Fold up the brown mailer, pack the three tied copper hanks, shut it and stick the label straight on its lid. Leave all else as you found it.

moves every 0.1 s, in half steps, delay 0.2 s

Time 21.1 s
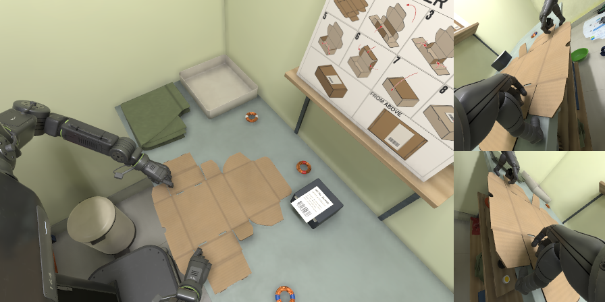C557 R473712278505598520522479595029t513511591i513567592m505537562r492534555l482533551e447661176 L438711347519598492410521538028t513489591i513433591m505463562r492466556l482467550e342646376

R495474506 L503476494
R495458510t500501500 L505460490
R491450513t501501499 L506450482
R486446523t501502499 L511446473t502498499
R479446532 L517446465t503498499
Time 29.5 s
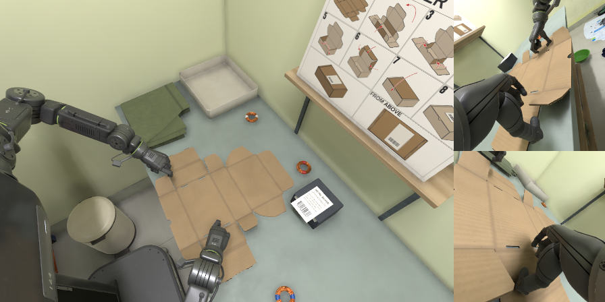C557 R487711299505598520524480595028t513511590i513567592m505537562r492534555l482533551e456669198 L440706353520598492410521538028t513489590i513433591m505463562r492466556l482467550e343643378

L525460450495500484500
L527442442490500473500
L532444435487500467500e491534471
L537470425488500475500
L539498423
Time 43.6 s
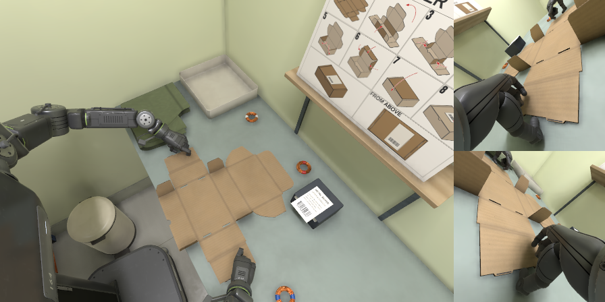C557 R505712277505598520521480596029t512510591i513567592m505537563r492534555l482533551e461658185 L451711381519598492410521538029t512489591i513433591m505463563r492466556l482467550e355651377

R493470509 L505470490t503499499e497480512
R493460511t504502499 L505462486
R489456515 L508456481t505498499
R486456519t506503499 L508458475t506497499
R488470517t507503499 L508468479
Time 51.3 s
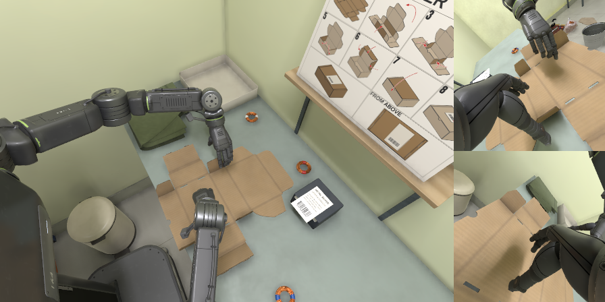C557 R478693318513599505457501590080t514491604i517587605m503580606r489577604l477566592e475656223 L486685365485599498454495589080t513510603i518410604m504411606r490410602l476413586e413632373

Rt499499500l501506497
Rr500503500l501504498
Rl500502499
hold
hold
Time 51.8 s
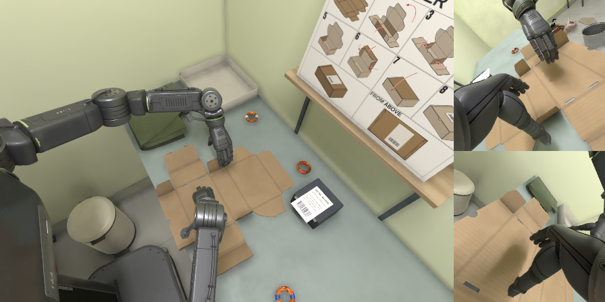C557 R478693318513599505457501590081t512489603i517589604m503589605r490590602l476588586e475656223 L486685365485599498454495589080t513510603i518410604m504411606r490410602l476413586e413632373

R493516505t500505501i500492501m500494500r500495500l500497502 L496508498t500494501i500508501m500504499r500505500l500503502
R491534511 L494520497t500488501i500514501m500510499r500511500l500508504
R488546517t500505501m500494500l500497502 L494528495t499487501i500514501m500511500r500512500l500509504e505504494
R488550519t500505501m500499500r500495500l500496502 L494530495i500512500m500512500r500512500l501509504e507502495
R488548517t500515502i500494501m500496501 L494528497t500495500i500512500m500512500r500512500l501508502e507500495
R489546513t500503500i500498500m500498500 L492530497t500498499i500511500m500512500r500512500l500511501e507502495
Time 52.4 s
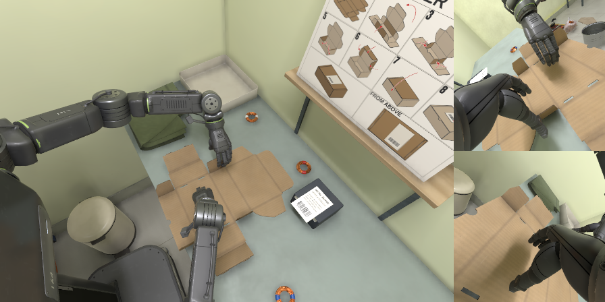C557 R477699321513599505457501590074t513495604i517581605m504583605r490584602l476584588e472659226 L486690365485599498454495589060t512498606i518427605m504423605r490423602l477422590e413633372

R491540507t500509501i500494501m500496500 L492530495t500498498i500505500m500512500r500512500l500512500
R494536503t500495499i500503500m499500500 L492530495t500492499i500505500m500505500r500505500l500504500
R498532500m500501500 L494530495t500490500m500505500r500504500l500504500
R498528498t500494499m500501500 L494528497t500489500i500505500m500505500r500505500l500505500
R500520498 L496520496t500489500i500505500m500510500r500510500l500511500
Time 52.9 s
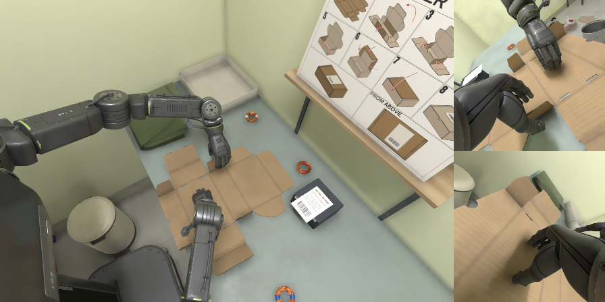C557 R476708323513599505457501590067t513501605i517580606m503581605r490581602l476582589e470661228 L485696364485599498454495589039t513489604i518438605m504437605r490437602l477434592e413634371

Lt500488500i500505500m500505500r500505500l500505500
Ri501501500 L500504496500502500500t500493500i500506500m500505500r500506500l500505500
R500514500 Lt500496500i500505500m500503500l500503500
Ri502501500 L502500496t500498499i500502499m500501499
Lt501488496i500507498m500504499
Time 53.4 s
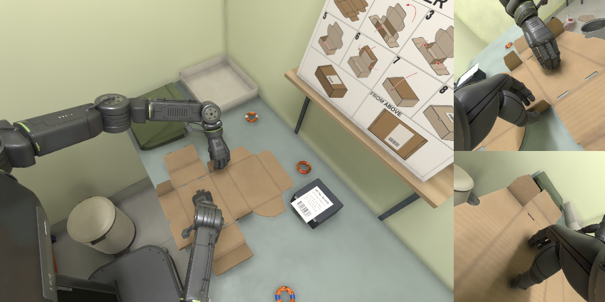C557 R476709323512599507457499590070t513498605i517580606m503581605r490581602l476582589e469662228 L485699363485599498455495589017t513476605i518446606m504446605r490446602l477444592e414635370

Ri502501499 L502498496t500498500i500502500m500501500
L502498496t501490497i500506499m500503499
Lt501485494i499508497m500504498r500505500l500506500
Lt503475488i499514494m500508497r500506500
Li499512495
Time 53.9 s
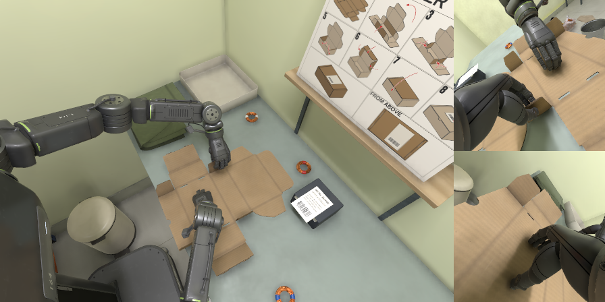C557 R476709323512599506457500590071t513497605i517580604m503581605r490581602l476582589e469662228 L485699363485599498455495589001t514465602i518453604m504450604r490448602l477447592e415636370

Ri502501501 Li499514494r500503500l500503500
L496498498505500492500t503481490i500515494m500506498r500506498
Rt499501500i502502501 L488494495512500479500m500507498l500502500e446496541
L481492490517500467500t503480489i500516493l501502500e418492557
L473492487522500462500t502478488l501502500e409496556
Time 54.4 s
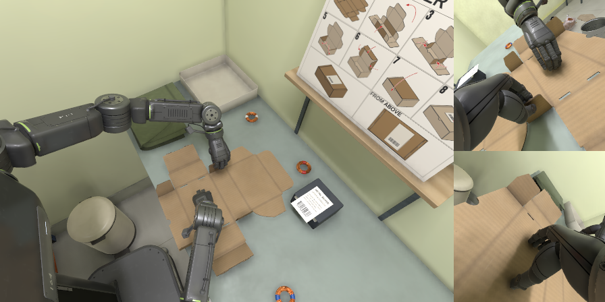C557 R476709323512599507457499590070t513498605i518581605m503581605r490581602l476582589e469662228 L485699362489599501455495589000t514464602i521454604m503453604r489453603l476453592e411635372

L469492485522500460500e409496548
L471494485522500458500
L471494485520500458500
L471496483520500458500t504477488i500516493m501508496r501505498l500501500
L471498483522500458500
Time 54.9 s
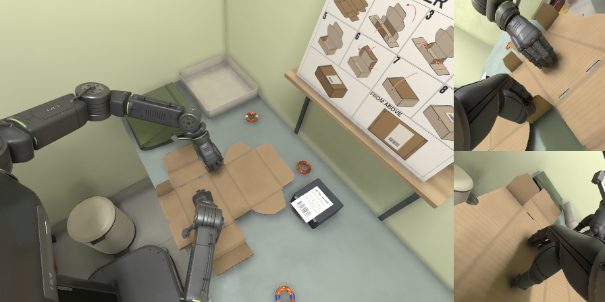C557 R476709323512599507457499590070t513498605i519582606m503581605r490581602l476582589e469662228 L481697361518597516453494588000t512464602i516454604m503453604r489453603l477455592e393635383

Rt499499499 L471500483522500456500
Ri499500500 L471502483522500458500
Ri499499500 L471506483522502458500
L472508481522502458500
Rt500499500i499498500 L472510481522502458500
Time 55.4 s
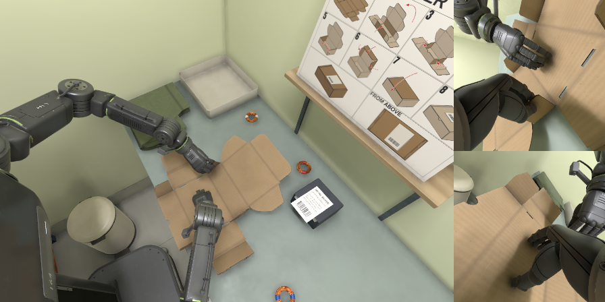C557 R475709323512599507457499590071t512498604i519582605m503581605r490581602l476582589e469662228 L476697358546583531451495587000t513464602i520455604m504454604r490454602l477456592e379635386

L477508484517502465500
Ri498498500 L485506491512502477500t505476487r500504498
Rt500499501i498498500
Ri498497500 L496502498502500496500
Rt501499501
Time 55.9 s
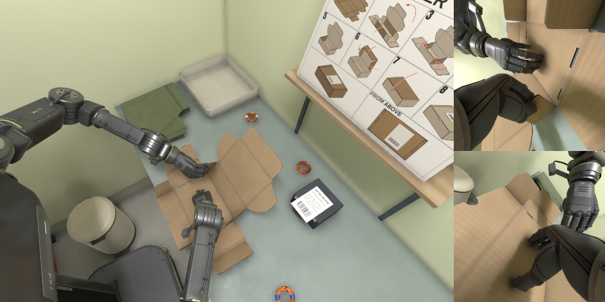C557 R475709323512599507457499590071t512498604i518582605m503581605r490581602l476582589e469662228 L473698356563567539451497587000t514464602i520455604m504454604r489454602l477456592e369642384

hold
Ri498497501 L498502498t504478488r501503499
L493506493t503480490i496514493m500506497
Rt502500499 L485510491t503482491m500505497
Rt502498500i499497501 L479514488t503483492i496513494m500505498r500502499
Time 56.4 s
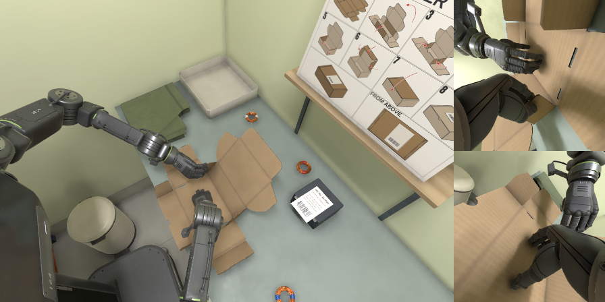C557 R475709324512599506456499590071t511498605i518582605m503581605r490581602l476582589e469662228 L473698356564567539451497587000t514464602i521455604m504454604r490454602l477456592e369642383

Rt501504501i499495501m500498500 L477518488t503483492m500504498
Rt501510501i500492501m500497500 L477522488t503483493
Rt501515501i500491501m500496500 L479524488t504484493
Rt501517501i499489501m500496500 L481526490t505483493m500503499r501500500
Rt501514501i499490501m500498500 L485528491t505482492m500502499
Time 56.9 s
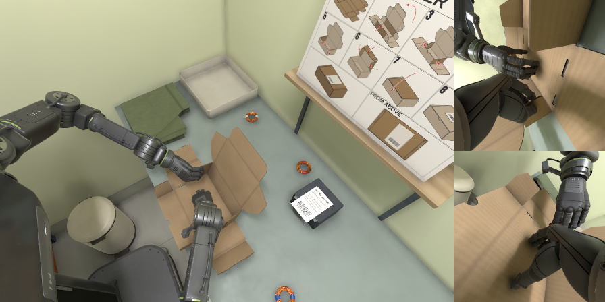C557 R475709323512599506457500590069t511499605i518582605m503578605r490581602l476582589e469662228 L469700354564566539451497587000t513466603i522455604m504455603r489455602l477456592e365644382

Rt502509500i499492501m500501500 L491530493
Rt502505500i499494501m500502500 L492532495
Rt502502500i499495501m500503500 L496524498t505484493r499502499
Rt502500500i500496501
Rt502499500i500497501 L502510500
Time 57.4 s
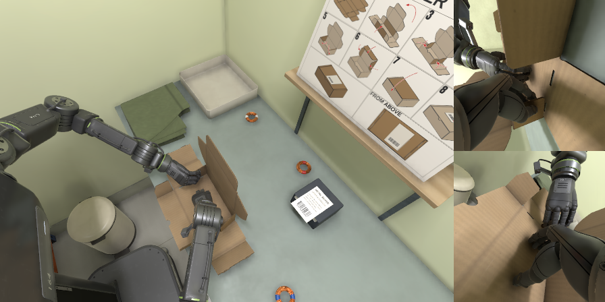C557 R475709323513599506457500590065t511502605i518582605m503578605r490581602l476582589e469662229 L466705353564566539451497587000t514466603i522455605m504455603r490455602l477456592e364647381

Rt502498500m500501500
hold
Rt502497500i499498500m500501500
R502492496 L502508502497500506500t505485494i495511495m500501500
R500452498496496500500 L502508502491500513500t505486494i495510495r501500500
R505412488498494500500 L502506504486502519500t505487495i496509496
R511390471t500498499i500501500m500501500 L500504504484502521500i498508497m500501500
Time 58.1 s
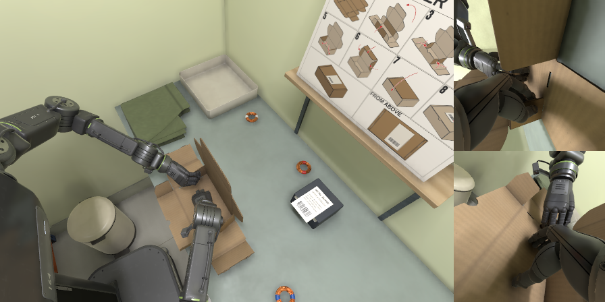C557 R475707323513599505456501590068t513500605i517580605m503580605r490581602l476582589e470661228 L466706353562569537451497587000t514466603i519455604m504455604r489456601l477456592e365646381

R509402447503498490500t500502499i500494500m500495500r500496500l500497501 L500504504484502523500t504488495i498507497
R496428429510500477500t500503500i500494500l501493503 L498504504484502523500t504487495
R473460417520500460500t500505500m500495500r500496500 L498504504482502524500t504488495i499507497r499500500
R450490407527498444500t500506500i500496500m500495500r500496500 L497504506482500522500i500506497
R433510401534498435500r500496500 L497506506482500524500e543458512
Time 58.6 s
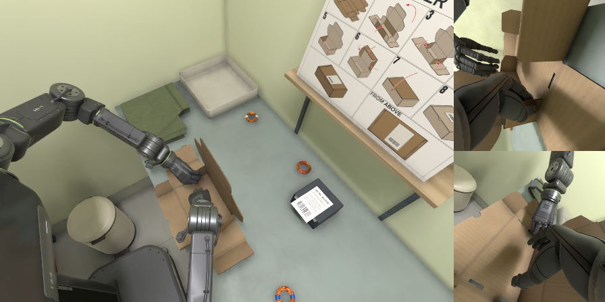C557 R476689313524597510455502589061t513502605i517575605m503575605r490577602l477576591e474657216 L466706353551581527453501588000t514465603i516455604m504454604r490455602l477455592e372637386

R423518401537498429500i500497500m500499500r500496500 L497506506484500523500
R421520400537498427500t500508500i500495500m500498500 L497506506484502523500
R423520401537498427500t500501500i501500500m500499500l499501499 L497506506482502522500t503490496i500507498r501502500l500501499
R435516418530498440500t500499500m500499500 L498506504484502521500
R454508450518498461500m500501500
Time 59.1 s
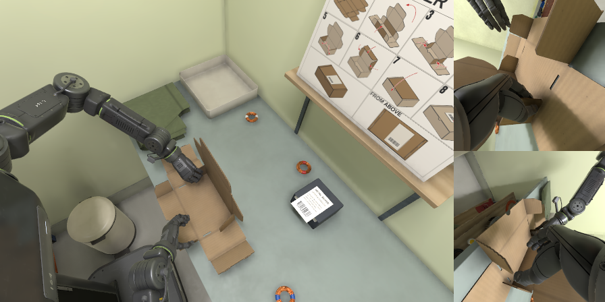C557 R463692294567568531456502590048t513510604i517569605m503571605r490573602l477574592e456663187 L466707354538591516453504588000t515465603i517454604m504454604r489454602l477455592e379631387

R478504478508498481500i500501500
Rl500502499
hold
hold
R508506505t500503500i500497500m500497500r500498500l499501499 Lt501490496m500503498r500502499l500500501
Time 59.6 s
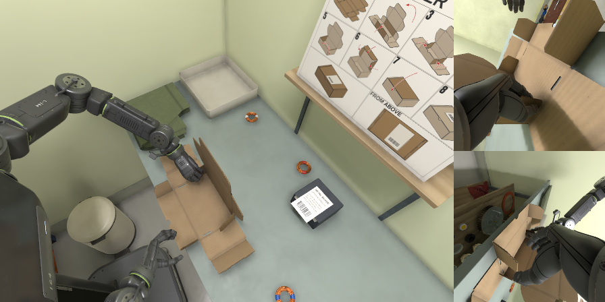C557 R458692288577553537455503589053t513507604i518572605m503572605r490573602l478572592e445663178 L466707354533594512453505588000t515465603i517454605m504454604r490455602l477455591e380631387

R519514510t500509500i500491500m500492500r500492500l499495499
R527520515t500503500i500498500m500499500r500494500l499496499
R531520517500498500500t501514499i500493500m500497500r500494500l500495499 Ll500502499
R531520517t500503500i500497500m500496500l500503499
R531520517t500504500i500495500r500496500l500497500
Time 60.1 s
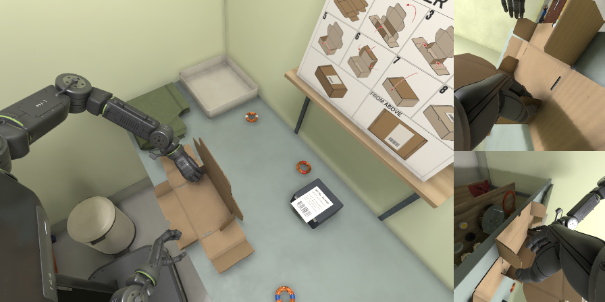C557 R462695290577553537455503589041t513514604i518566605m503568605r490566603l477567592e447664180 L466707354533594512453505588000t514465603i517454605m504454604r490455602l477455592e380631387

R529520515m500495500l500496500
R527520515t500505499i500497499m500499499r500495500l500492500
R519514512t501516496i500492498m500497499r500495500
R507508509t500503500i500496500m500495500r500495500
R499502506t499500501i500498501m500490501r500494500l500495500
